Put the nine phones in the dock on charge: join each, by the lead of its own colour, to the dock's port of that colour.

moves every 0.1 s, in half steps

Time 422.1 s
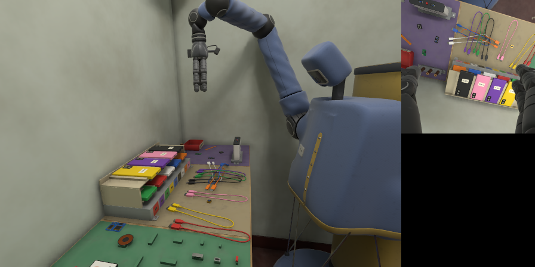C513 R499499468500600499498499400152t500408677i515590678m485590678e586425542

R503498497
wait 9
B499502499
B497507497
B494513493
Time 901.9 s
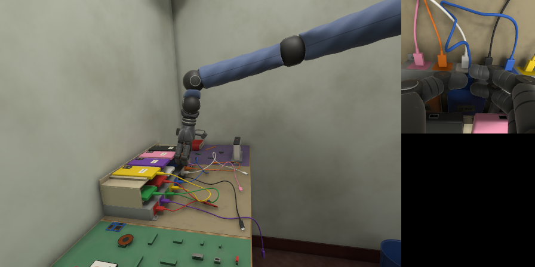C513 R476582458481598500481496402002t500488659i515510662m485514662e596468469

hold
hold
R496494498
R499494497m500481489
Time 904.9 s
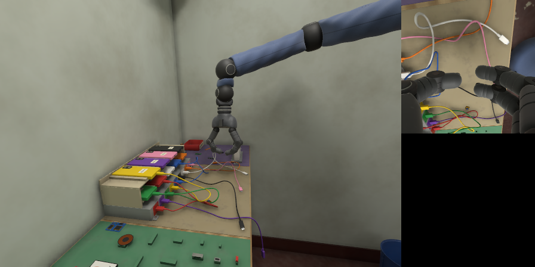C513 R522573457496599485594499467019t500479658i515520660m485520660e626451490

R563518500500428500500
R563520500501428498500e503486503
R562518502502428501500e506484502
R558520500502430501500e509488504
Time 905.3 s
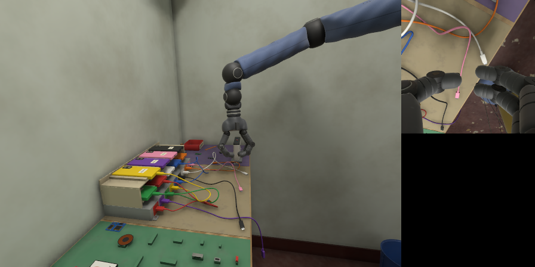C513 R536577458504599486598500522019t500479658i515520660m485520660e630447491

R550528499502444501500e506500502
R534526497500462500500
R516510498500480500500
R505502498
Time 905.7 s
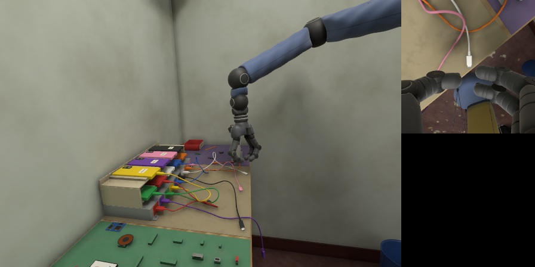C513 R544583458507599488586500551019t500479658i515520660m485520660e631447492

hold
hold
R498522504501496507500
R495546511501492513500t500502499i500498499m500498499
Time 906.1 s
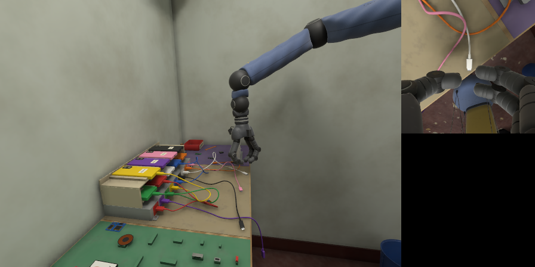C513 R544587459504599489585502553019t500479658i515520660m485520660e632448492

R496552514501492513500t500502500i500498500m500498500
R495548511501494513500t500502499i500497499m500498499
R498538504501496509500t500505498i500495498m500496498
R500526500t500500501i500500501m500500501
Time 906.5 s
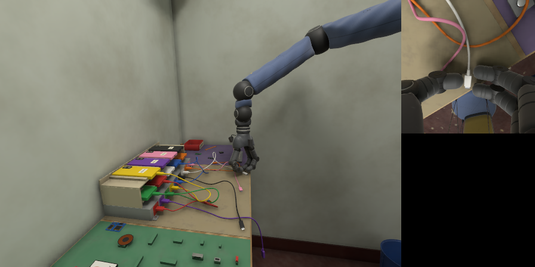C513 R543597461498599489582508557011t500483657i515516659m485517659e635454493

R501512498i500501501
R501502498m500501501
Ri500502501
Ri500503501
hold
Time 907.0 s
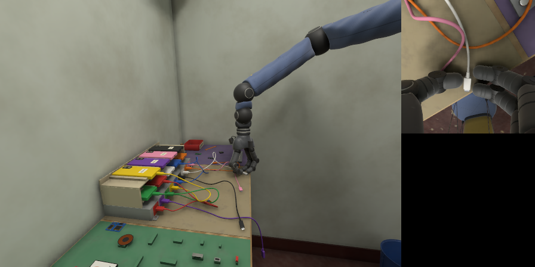C513 R543598461498599489582508557014t500481659i515516659m485518660e635455493

R501490498
R501484498i500503502
R502486496i500501501
R502494494
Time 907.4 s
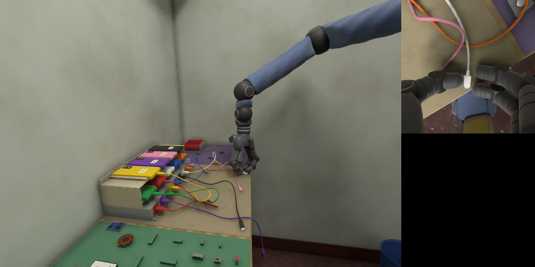C513 R543596461497599489582508557015t500481659i515519661m485518660e635455493

R502500496i500499499
R502502496
R502504496
R501506498
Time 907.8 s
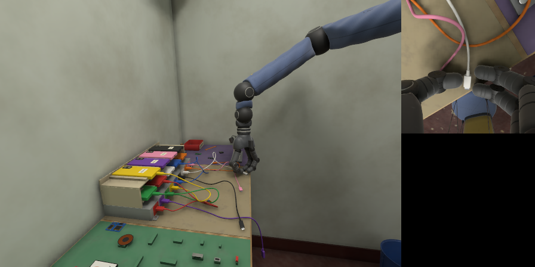C513 R543598461498599489582508557015t500481659i515518660m485518660e635455493

R501504498
hold
Ri500500501
hold
Rt500504500i500497501m500496500
Rt500505500i500496501m500495500
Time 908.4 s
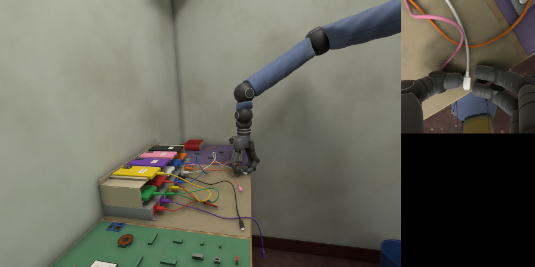C513 R543598461498599489582508557012t500483659i515517660m485516660e635456493

Rt500505500
Rt500504499i500495500m500495500
Rt500499499i500495500m500501500
Rm500501500
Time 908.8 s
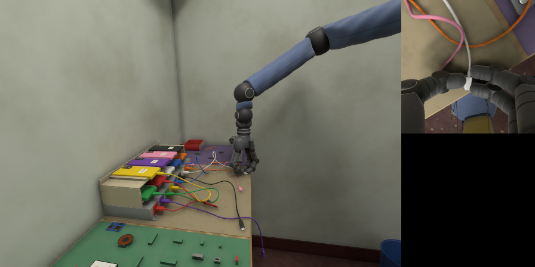C513 R543598461498599489582508557005t500485658i515512660m485514660e635456493

Ri500495500
hold
Rt500503499i500499499m500497499
Rt500511495i500494496m500491496
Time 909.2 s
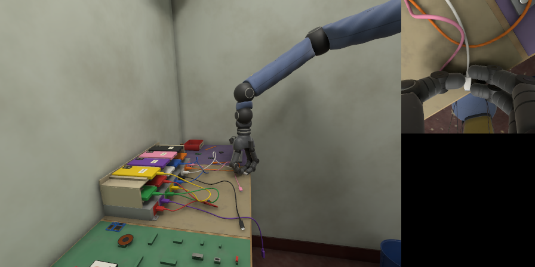C513 R543598461497599489582508557004t500485658i515509659m485514660e635456493

Rt500517490i500489493m500486492
Rt500518488i500486491m500484491
R501496498i500485491
R501482498t500518489
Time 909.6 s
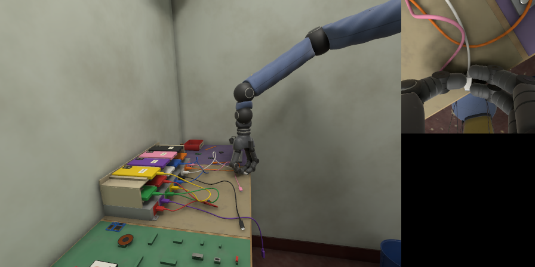C513 R543598461498599489582508557003t500486658i515510660m485514660e635456493

R501466498e499482502
R499458497498500499500t500518488
R502462496
R502476496t500517489i500485491m500483491
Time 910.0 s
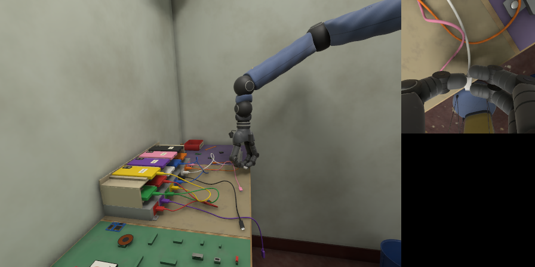C513 R543590461498599488582509557003t500487658i515510660m485514660e636451494

Rt500514492i500488493m500486493
Rt500513492m500487493
Rt500514492
hold
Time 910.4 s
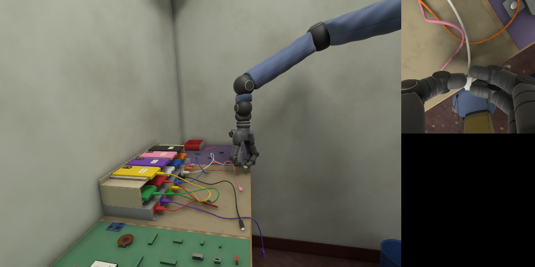C513 R543590461498599488582508557003t500487659i515510661m485514661e636451494

R501496498500502500500
R502488505499514497500
R502482512499528497500
R501478513501538498500
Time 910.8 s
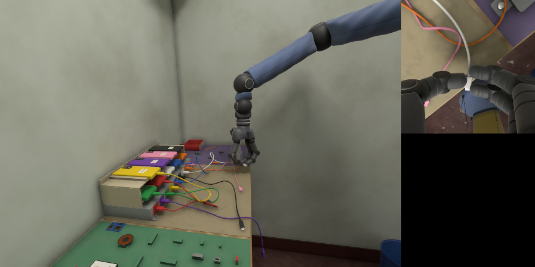C513 R543588463497599488590508544003t500487659i515510661m485514661e638451494

R503474514502542496500
R501472513502542496500t500516490i500486492m500485492
R498470510499542497500t500517489i500485491m500483491
R495464507500546496500t500519487i500483489m500482490
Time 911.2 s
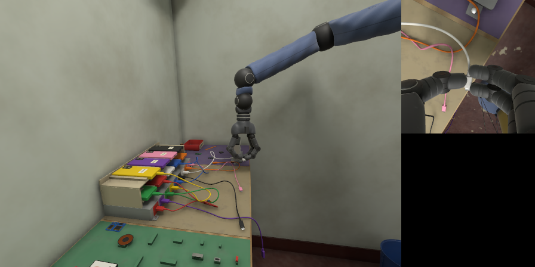C513 R543582466496599489599505512003t500487659i515510661m485514661e642451496

R491454501500550496500e504490502
R483444493500552496500
R480440490499554497500m500481489
R481444488499548497500
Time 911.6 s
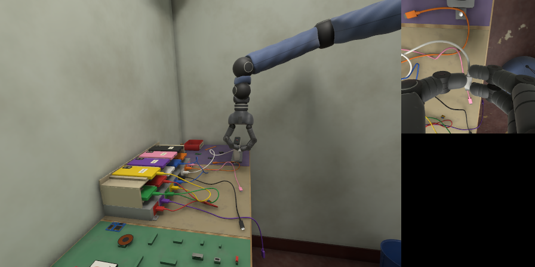C513 R539570465494599490596503471002t500487659i515510661m485514661e643448496

R489458491497538497500
R494474493499522497500
hold
Rt500518488i500484490m500483490
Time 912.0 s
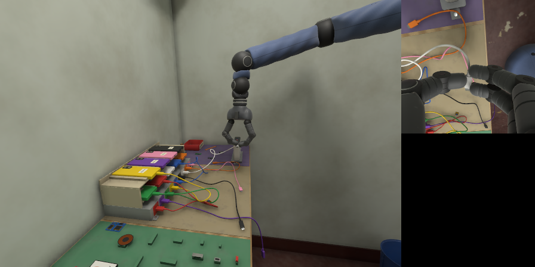C513 R538566464494599490591501458002t500487659i515510661m485514661e643447496

Rt500515490i500487492m500485492
R498498495500502500500t500514491m500486492
R487498479499516502500e490502498
R476500460497532501500
R465504442497548501500t500515490m500485492
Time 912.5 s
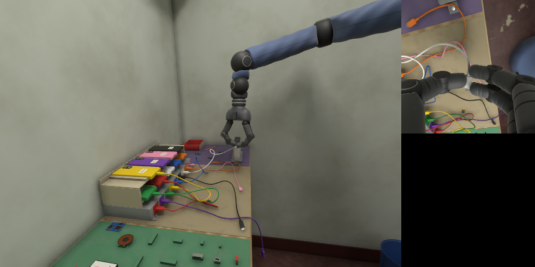C513 R534566460492599490585501447003t500487659i515510661m485514661e640447495

R460508434497558501500t500517489i500485491m500484491
R456504428499562502500t500519488i500484490m500482490
R454504427499562502500t500520487i500483489
R449506429497562503500m500481489e445524477
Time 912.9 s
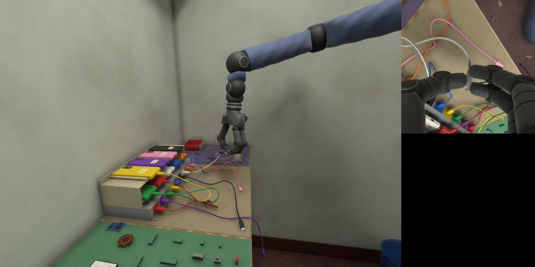C513 R524568445487599493552501415002t500487659i515510662m485514661e631453491

R445508434497562503500t500520486
R442512448498554504500
R437512463500544504500
R439516475499536502500
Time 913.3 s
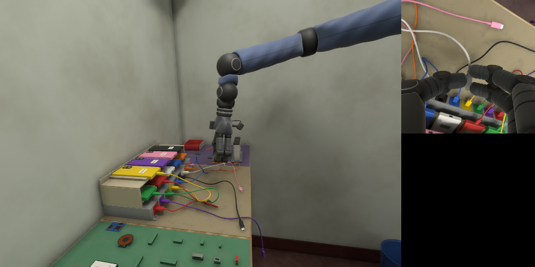C513 R511572435483599498514500401002t500487659i515510662m485514661e617458485

R437516485499528502500
R435516495501522503500t500518487i500483489m500482489
R437518500501520503500t500519487e450516464
R439518501501518503500t500520486i500482488m500481489e451516462
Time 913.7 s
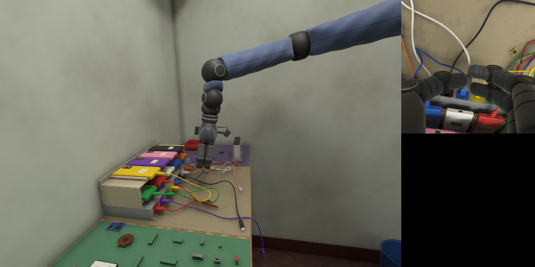C513 R496576434483598501494500400002t500487659i515510662m485514661e605462477

R439518501501518503500e454516464
R442518500501516503500
R443514502501514503500
R453510504502510501500
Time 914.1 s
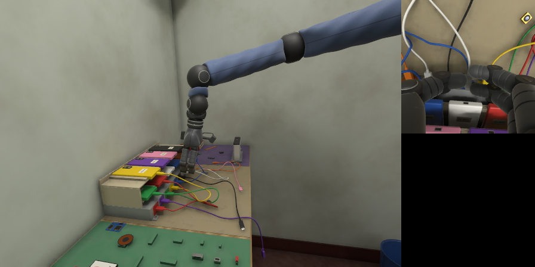C513 R483580435482598503482499402002t500487659i515510662m485514661e595465469

R466506503502504501500
R482500501t500518487i500483489m500482489
Rt500517489i500485491m500483491
Rt500515491i500487492m500485492
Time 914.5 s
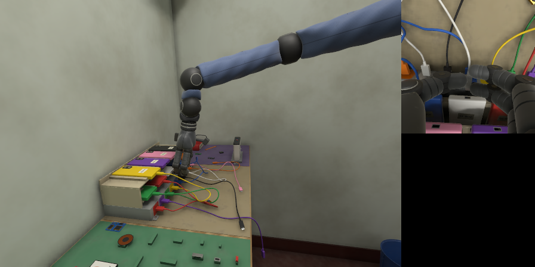C513 R478582435482598504480500402002t500487659i515510662m485514661e592466466

hold
R499496497
R487496499499500497500
R477496499496502494500
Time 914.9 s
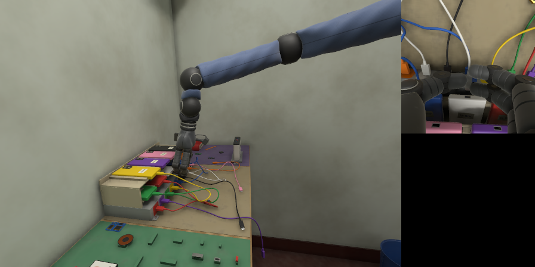C513 R477582436483598503480500402002t500487660i515510662m485514662e590466465

R477496499
R482496501
R487496501
R490496498
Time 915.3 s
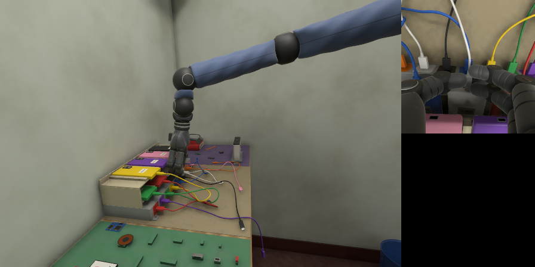C513 R472582436485599502479498402002t500487660i515510662m485514662e586466461

R494496498
Rt500517489i500485491m500484491
Rt500518487i500484489m500482489
Rt500520486i500482488m500481489
hold
R496496498
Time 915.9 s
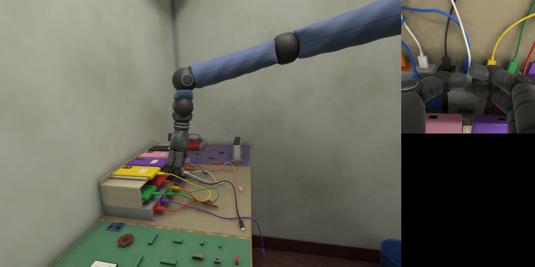C513 R472582436485599502479499402002t500487659i515510662m485514662e586466461

R499496497
R503496497
hold
R502498496t500519487i500483489m500482489
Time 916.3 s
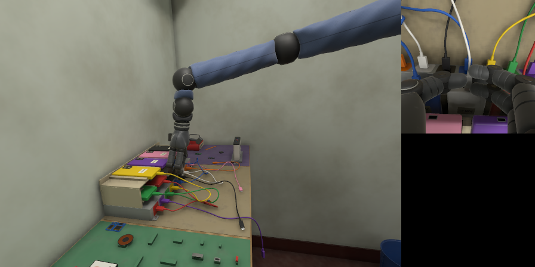C513 R472582436484599502479499402002t500487660i515510662m485514662e586466461

R496498498t500516489i500486491m500484491
R494498500t500515490m500485492
R494498498t500517489i500485491m500484491
Rt500518487i500484489m500482490
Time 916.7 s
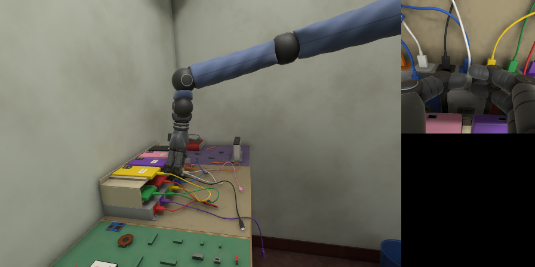C513 R472582436485599502479499402002t500487660i515510662m485513662e586467461

Rt500520486i500482488m500481489
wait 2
R496498498
R494498500501500503500
R492498499500500504500
R489498500500500504500
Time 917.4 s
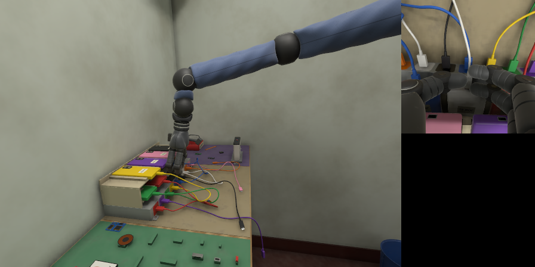C513 R472582436483599502479499402002t500487659i515510662m485514662e586467461

R489498500
R489496500501500503500
hold
hold
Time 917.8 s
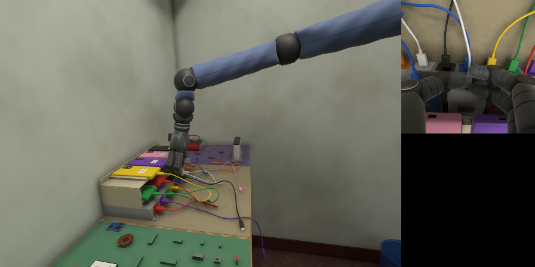C513 R471582436482598503480499402002t500487659i515510662m485514662e587467462

R494496498
R499496497
Rt500514490i500489491m500487491
R499496497t500502497i500500496m500497496
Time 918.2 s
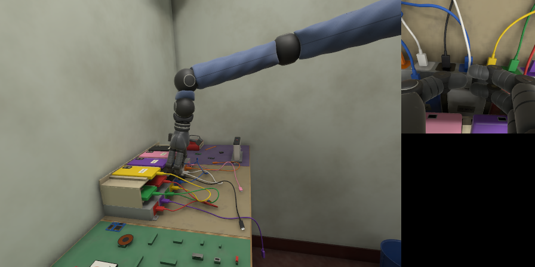C513 R471582437482598503479499402002t500487659i515510662m485513662e587467462

Rt500493499i500509498m500505498
Rt500491500i500510499m500506499
Ri500509500m500507500
Rt500497500i500504500
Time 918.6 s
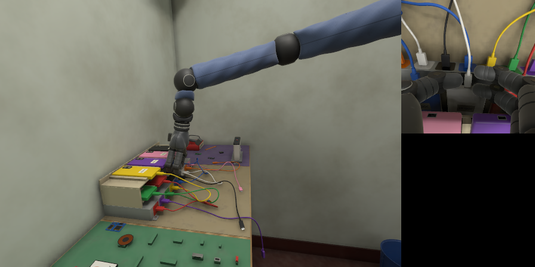C513 R471582436481598503479499402017t500479659i515519660m485518660e587467462

Ri500501500
Rm500501500
Rm500499500
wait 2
R503502497503494499500t500499500i500501500m500501500
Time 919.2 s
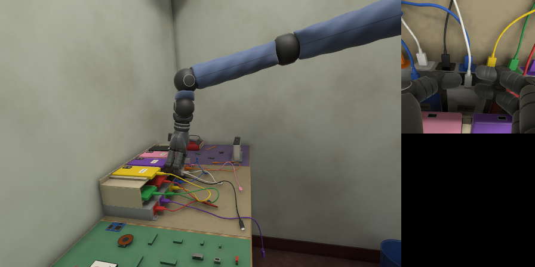C513 R471582437481598503479499402019t500479658i515520660m485520660e587467462

R505506498505490498500m500501500
R505508498506488496500
R505508498506488496500
hold
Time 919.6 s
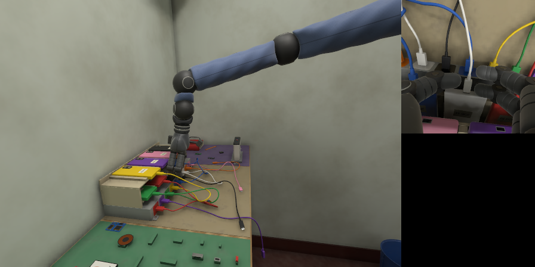C513 R472584436484599505488503401020t500478658i515521660m485521660e586467460

R503498499502498501500
hold
Rt500505500i500495500m500495500
hold
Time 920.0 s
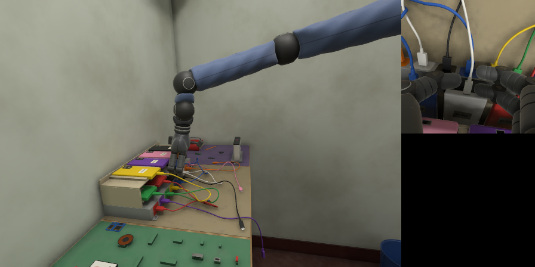C513 R472584437483598505489503401019t500479658i515520660m485520660e586467461

Rt500505500i500495500
Rt500503500i500495500m500495500
Rt500503500i500495500m500495500
Rt500503500i500495500m500501500
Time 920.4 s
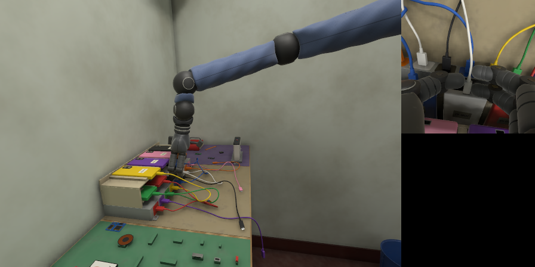C513 R472584436483598505489503401008t500484659i515514660m485514660e586467461

Rt500498500i500495500m500501500
Ri500495500
Ri500494500
Ri500494500
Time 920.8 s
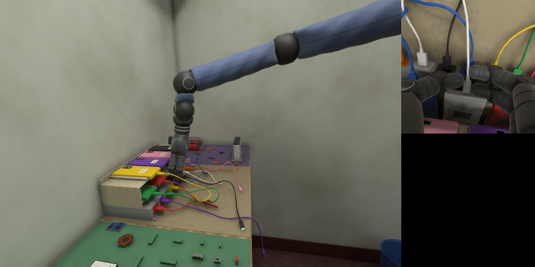C513 R472584437483598505489503401008t500482659i515509661m485516660e586467461

Ri500494499
Rt500505498i500496497m500497498
Rt500511494i500493494m500492496
Rt500516491i500489492m500488494
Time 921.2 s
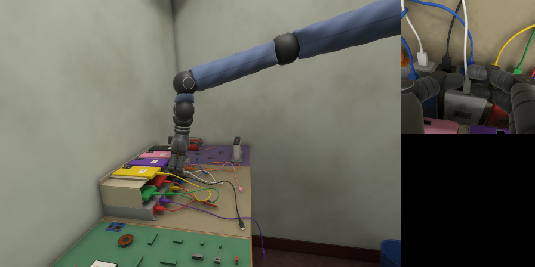C513 R472584437483598505489503401005t500483658i515506660m485514659e586467461

hold
R502496496t500514493i500489494m500489495
R499496497
R494496498t500514492i500488493m500488494
